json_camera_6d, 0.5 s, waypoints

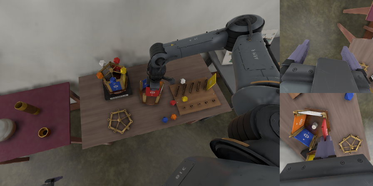R 84 -29 763, 2 40 92, -7 91 -40, 3. L -414 491 616, -1 40 92, -15 -91 39, 94. Base. Camera 957, 0 -40 -92
{"right": {"position": [0.084, -0.029, 0.763], "rotation": [0.998, 0.055, -0.042, -0.067, 0.914, -0.400], "gripper": 0.003}, "left": {"position": [-0.414, 0.491, 0.616], "rotation": [-0.989, 0.131, -0.062, -0.145, -0.908, 0.393], "gripper": 0.094}, "base": [0.000, 0.000, 0.000]}

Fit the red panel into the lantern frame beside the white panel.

{"right": {"position": [0.085, 0.006, 0.843], "rotation": [0.998, 0.058, -0.035, -0.068, 0.914, -0.400], "gripper": 0.000}, "left": {"position": [-0.414, 0.491, 0.616], "rotation": [-0.989, 0.131, -0.062, -0.145, -0.908, 0.393], "gripper": 0.094}, "base": [0.000, 0.000, 0.000]}
